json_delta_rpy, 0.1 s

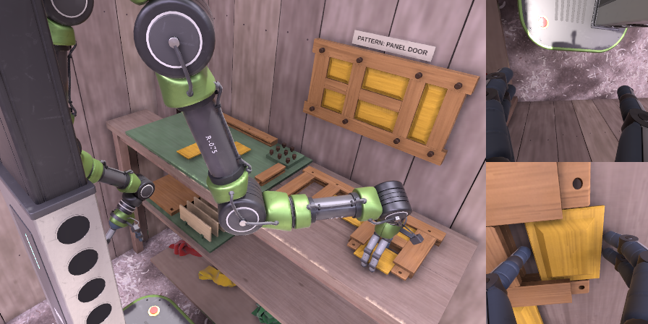R 491 -528 867, -2 0 -100, -100 1 2, 93, tips 0 -56 145, 12 54 146, -12 53 146. L 110 220 619, -17 0 -98, -98 0 17, 126, tips 0 75 145, 12 -74 147, -12 -74 147. Base. Camera -263 -681 1574, 63 56 -54, 69 -73 5

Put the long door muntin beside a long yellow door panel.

{"right": {"position": {"x": -0.2, "y": -0.2, "z": 2.0}, "rotation": {"roll": 0.2, "pitch": -2.0, "yaw": 0.0}, "thumb": {"thumb_x": 0.0, "thumb_y": 1.4, "thumb_z": 0.1}}}
